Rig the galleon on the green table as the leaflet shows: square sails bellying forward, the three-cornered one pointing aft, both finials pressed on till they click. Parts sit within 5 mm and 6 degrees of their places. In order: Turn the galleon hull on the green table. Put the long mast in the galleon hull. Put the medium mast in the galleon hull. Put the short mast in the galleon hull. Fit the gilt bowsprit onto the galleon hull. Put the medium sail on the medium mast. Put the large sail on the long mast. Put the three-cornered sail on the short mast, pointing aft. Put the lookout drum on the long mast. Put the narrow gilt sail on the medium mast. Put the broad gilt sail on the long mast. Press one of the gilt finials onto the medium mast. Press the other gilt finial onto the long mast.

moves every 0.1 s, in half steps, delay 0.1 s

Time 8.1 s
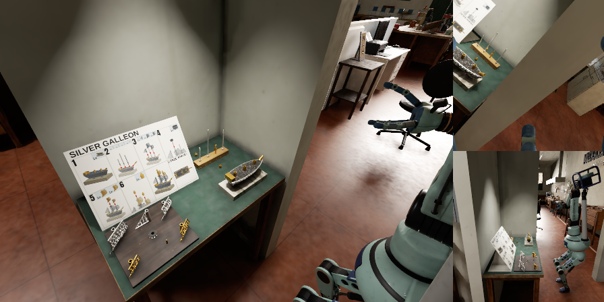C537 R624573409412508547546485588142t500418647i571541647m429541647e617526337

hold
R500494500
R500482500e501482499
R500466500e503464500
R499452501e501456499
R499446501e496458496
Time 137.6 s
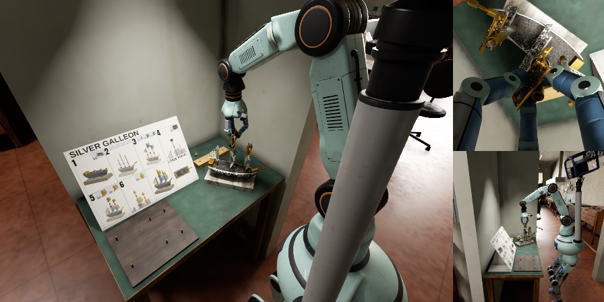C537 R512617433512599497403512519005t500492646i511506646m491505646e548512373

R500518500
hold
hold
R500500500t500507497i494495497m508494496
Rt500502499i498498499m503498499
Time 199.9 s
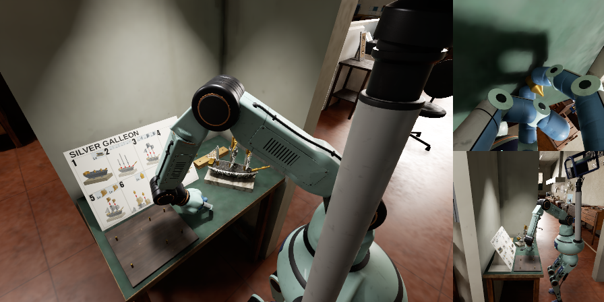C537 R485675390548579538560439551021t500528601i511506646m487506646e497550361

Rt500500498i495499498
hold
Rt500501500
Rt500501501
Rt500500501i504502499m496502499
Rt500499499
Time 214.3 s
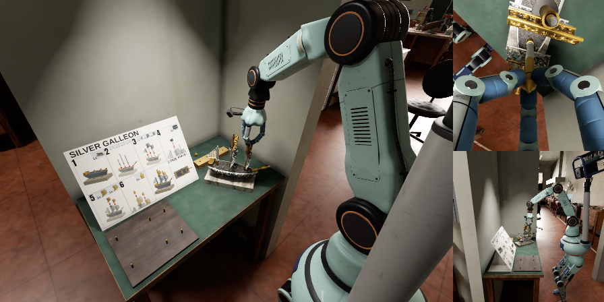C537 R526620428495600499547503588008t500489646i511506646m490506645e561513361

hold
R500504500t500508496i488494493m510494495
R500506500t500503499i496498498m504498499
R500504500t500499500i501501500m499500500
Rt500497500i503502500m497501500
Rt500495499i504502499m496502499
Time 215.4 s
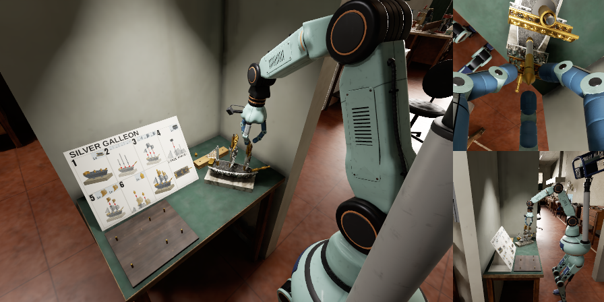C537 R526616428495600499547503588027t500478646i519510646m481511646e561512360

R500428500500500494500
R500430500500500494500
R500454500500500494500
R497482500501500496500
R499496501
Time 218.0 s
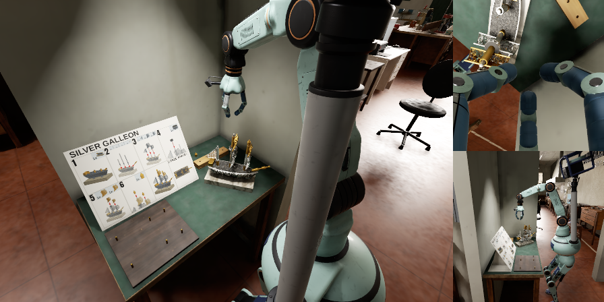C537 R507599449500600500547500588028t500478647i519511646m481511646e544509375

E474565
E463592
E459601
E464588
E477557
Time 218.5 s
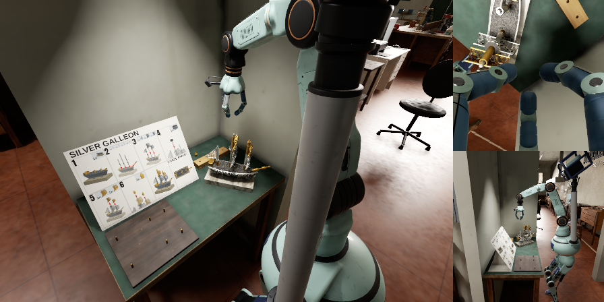C537 R507599449500600500547500588028t500478647i519511646m481511646e544509375

hold
hold
hold
hold
hold
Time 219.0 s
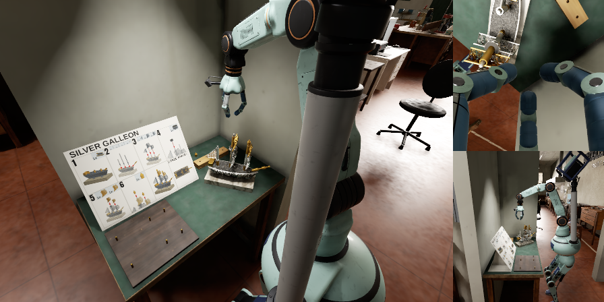C537 R507599449500600500547500588028t500478647i519511646m481511646e544509375

hold
R493484503t500498500i501501500m499501500
R485474510
R467486520t500499500
R451510531m499500500
R439534540i501500500
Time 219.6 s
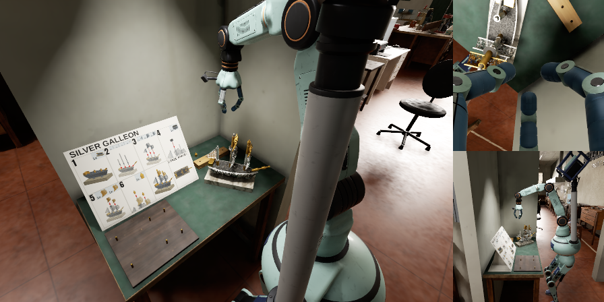C537 R502596452500600500547500588030t500476647i520512646m480512646e542510377

R435554543500498500500
R436566541
R439572540
R442578538
R447580534
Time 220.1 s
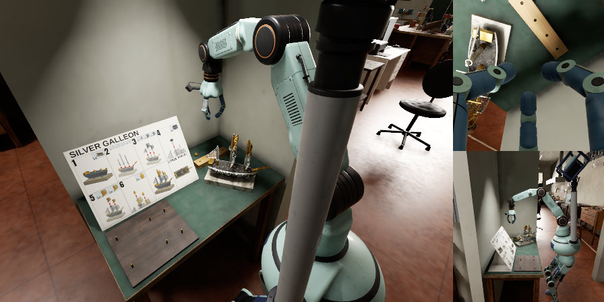C537 R485612464501600500546500589031t500477647i520512647m480512646e531522392

R451584531502498501500
R454588531
R459590527
R462592524
R469594521
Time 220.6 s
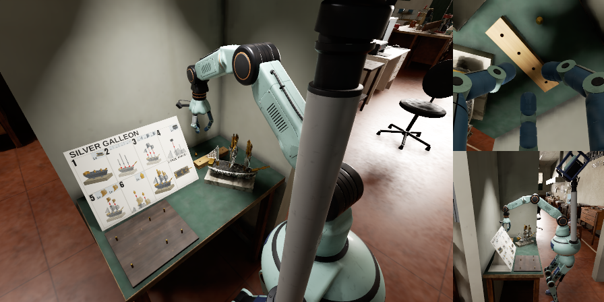C537 R473635472501600499545500589031t500477647i520512647m480512646e520540404

R474596517501498503500
R481596512
R489588510
R494568506
R499548502
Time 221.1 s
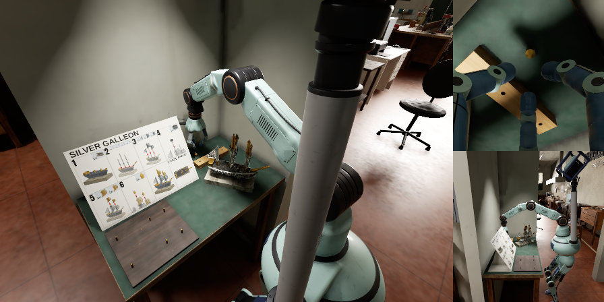C537 R467660475500600499545501590031t500477647i520512647m480512646e513557412

R500524500
R500508500
hold
hold
R497522501t500502499i498499499m502499499
R497542501501500498500t500506498i493496497m507496497
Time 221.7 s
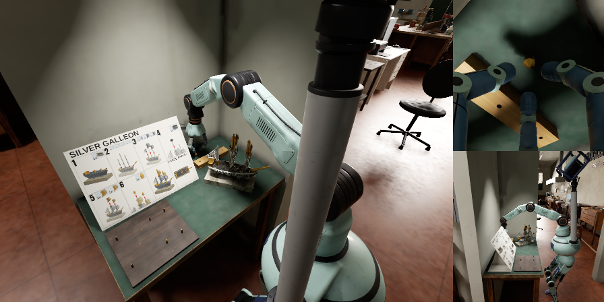C537 R467665476500600500545500590031t500477647i520512647m480512646e512562414

R497546501t500502499i498499499m502499499
R497534501t500505498i493496497m507496497
R500520500t500500502i500500502m499500502
R500506500t500502500i497499500m503499500
Rt500506498i492496497m508496497
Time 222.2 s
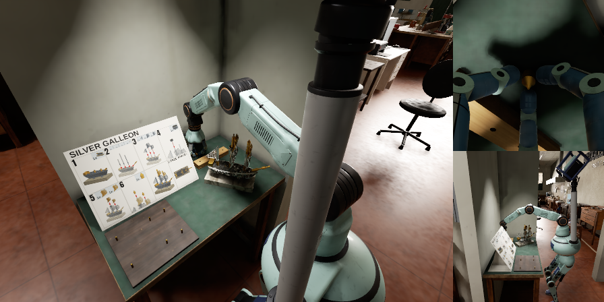C537 R466674476501600500544500590019t500482645i515508644m485508644e510567415

Rt500499500i501501501m499501501
Rt500502501i499499502m501499502
Rt500498501i502501501m498501501
Rt500505498i493496497m507496497
Rt500511495i486492492m514492492
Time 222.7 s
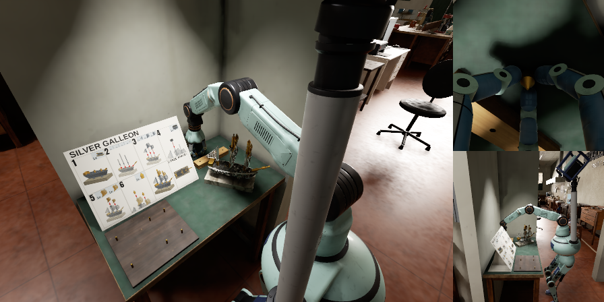C537 R466674476500600500545500590016t500483646i513508646m487508646e511567415

Rt500502501i499499501m501499501
Rt500500501i499500500m500500501
Rt500504498i494496497m506496497
Rt500510494i487492491m513492491
R500498500
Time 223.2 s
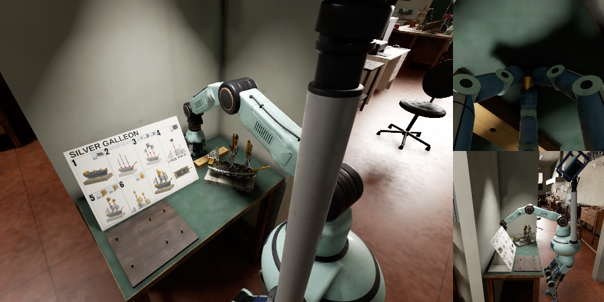C537 R466674476500600500545500590011t500485646i511506645m489506645e511567415

R500474500t500511495i487492492m513492492
R501446498i487493493
R504420498m512493493
R507404492
R511392490
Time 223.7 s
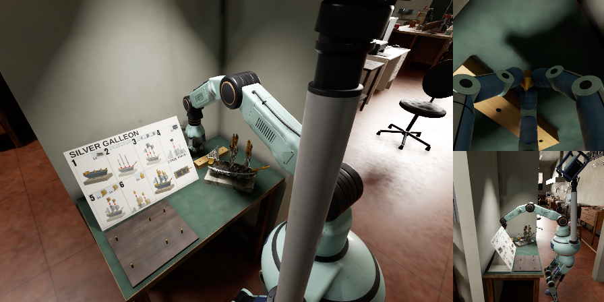C537 R467663475500600500544499590009t500486645i510506644m490506644e512560413

R516392484
R521394480
R526396476
R532398470500502500500
R538402464
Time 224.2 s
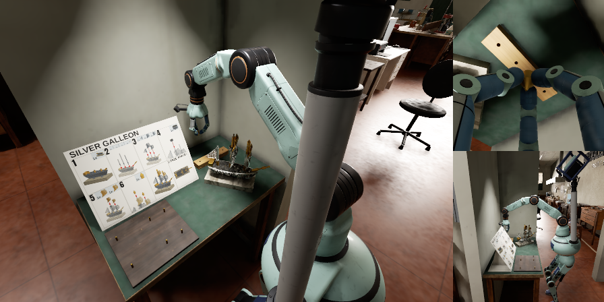C537 R471634471500600501545499590009t500486645i510506645m490506645e519540404

R543408458
R548414454
R555420447
R560428443
R565438438498502499500
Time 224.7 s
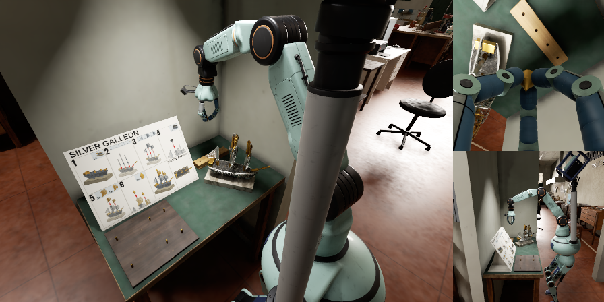C537 R483610459500600501545499589009t500486645i510506645m490506645e530521389

R569448434
R575462428
R575478428
R567502438i488492493
R556526449498502499500
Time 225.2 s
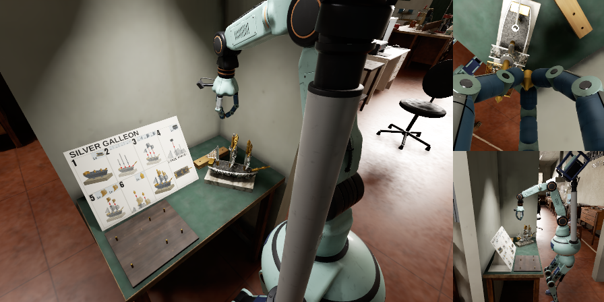C537 R502598440499600502546499589009t500486645i510506645m490506645e545507369

R532540470
R512540488
R504526498
R500510500498500499500
hold
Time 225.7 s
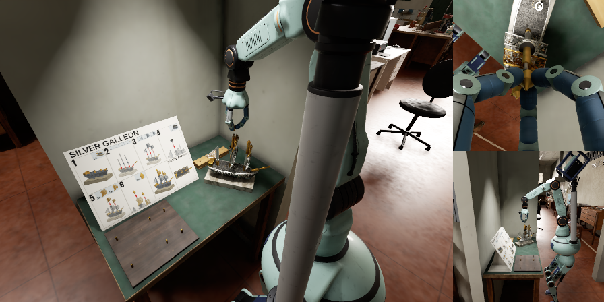C537 R510606433500600501547500588009t500486645i510506645m490506645e548505364

hold
R503504499496500495500
R504510500492500493500
R503512499492500493500
R503512499494500494500
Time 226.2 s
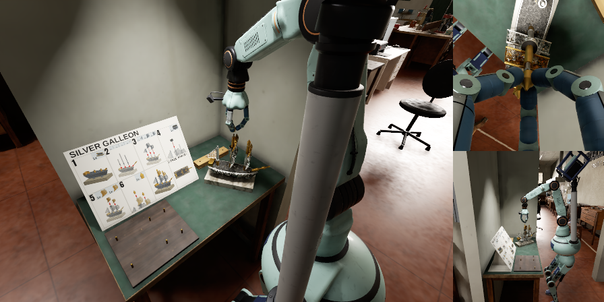C537 R510607432503600497547502588009t500486645i510506645m490506645e547506367

R501510498498500496500
R500510500
R500510500
R500510500
R500506500
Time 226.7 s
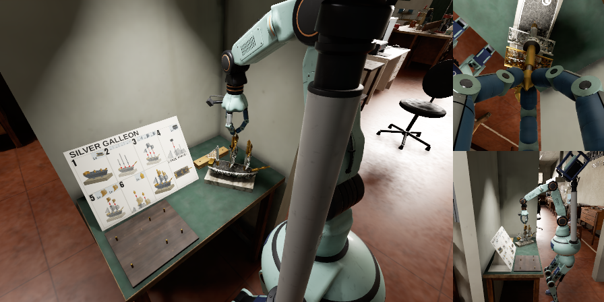C537 R511610432505600495547502588009t500486645i510506645m490506645e546507369

hold
hold
R500504500
R500510500501500498500
R500512500
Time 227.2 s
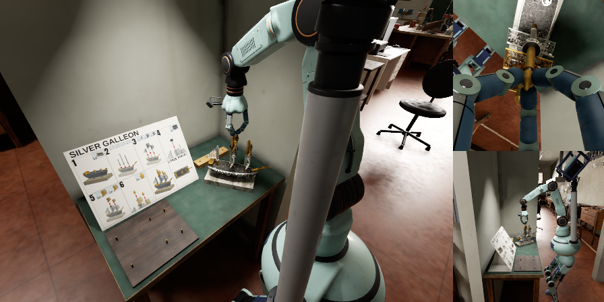C537 R511611432506600495547502588009t500486645i510506645m490506645e545507369

R500510500
R500508500
hold
R500502500
R500498500
R499494502
R501492503
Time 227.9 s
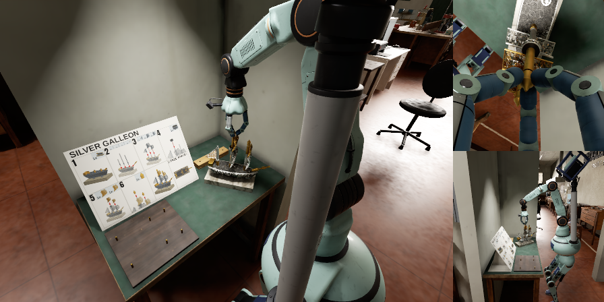C537 R511612432506600495547501588009t500486645i510506645m490506644e545507370

R502492501t500512494i489492493m511492493
hold
hold
hold
R500502500500498500500t500506497i494496497m506496497
R500506500500494500500t500499500i499500500m501500500
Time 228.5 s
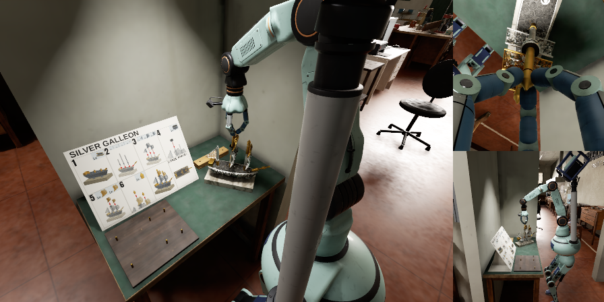C537 R511611433506600495547501588009t500486646i510506645m490506644e545507369

Rt500498500i502501500m498501500
Rt500496500i504502500m496502500
Rt500496500i504502500m496502500
R500496500m497502500
R500480500i504502500m497502500
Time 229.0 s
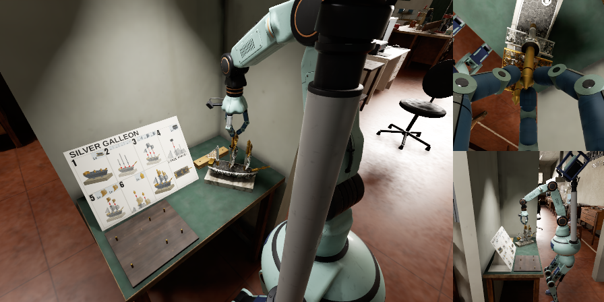C537 R511612433506600495544501590017t500481646i513507645m487507645e545507370

R500462500t500499500i504502501m497502501
R502446497502500504500t500499500i504502501m497502501
R505436491506502506500i503502501m497502501
R515430474511502509500t500499501
R523432458516502512500m499501501
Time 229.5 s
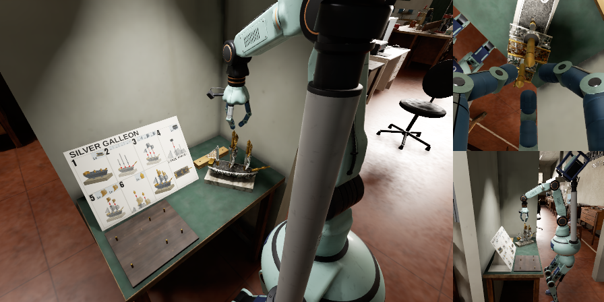C537 R511599431503600499545500589026t500479646i518510646m482510646e551503359

R527448451515502514500
R528472454513502513500
R519498467511502509500
R511512481506500506500
R505512491
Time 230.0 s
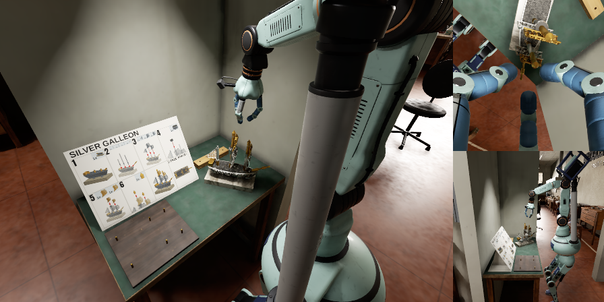C537 R517590421493599512547493588027t500478647i519511646m481511647e561501342

R502504497500500500500
hold
R500500500
hold
hold
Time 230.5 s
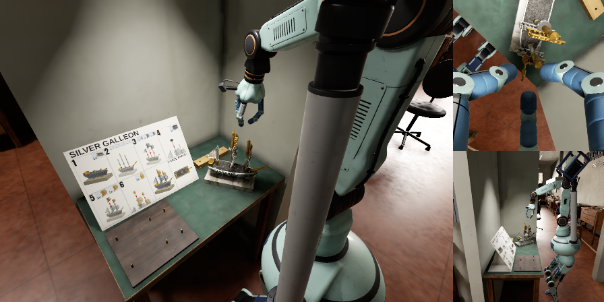C537 R518591420492599512547493588027t500478647i519511646m481511647e562501340

hold
hold
hold
hold
hold
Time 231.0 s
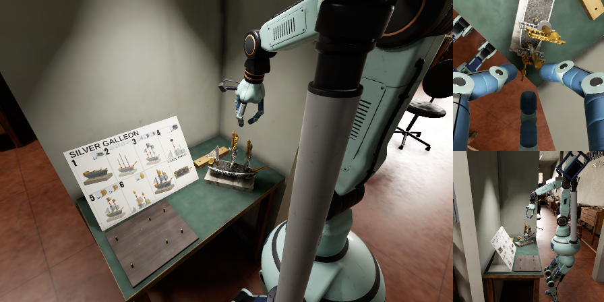C537 R518591420492599512547493588027t500478647i519511646m481511647e562501340

done
